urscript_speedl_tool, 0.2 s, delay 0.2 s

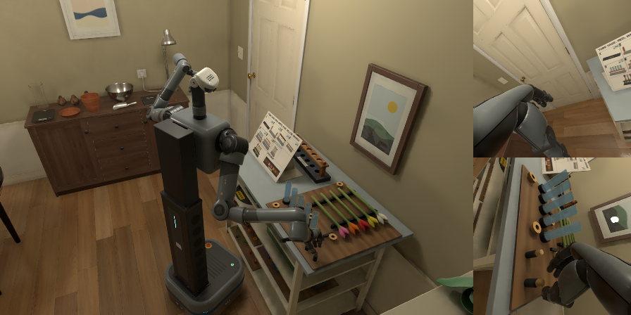R 354 1105 914, 43 88 -17, 37 0 93, 27, tips 17 25 124, 26 69 125, 6 68 124, -13 41 66. L -251 760 1917, 0 100 0, -68 0 -74, 96, tips 17 13 122, 29 -106 123, 6 -107 125, -18 -107 121. Base. Camera 1186, 0 56 83, 100 0 0

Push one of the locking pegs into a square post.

speedl(in_tool([0.018, -0.001, 0.031, 0.00, 0.00, 0.00]), a=5) # right
rq_move(184) # right
set_thumb([0.000, 0.000, 0.000]) # right
set_index([0.000, 0.000, 0.000]) # right
set_middle([0.000, 0.000, 0.000]) # right
set_ring([0.000, 0.000, 0.000]) # right
speedl(in_tool([0.000, 0.000, 0.000, 0.00, 0.00, 0.00]), a=5) # left
rq_move(0) # left
set_thumb([0.000, 0.000, 0.000]) # left
set_index([0.000, 0.000, 0.000]) # left
set_middle([0.000, 0.000, 0.000]) # left
set_ring([0.000, 0.000, 0.000]) # left
set_base([0.000, 0.000, 0.00])
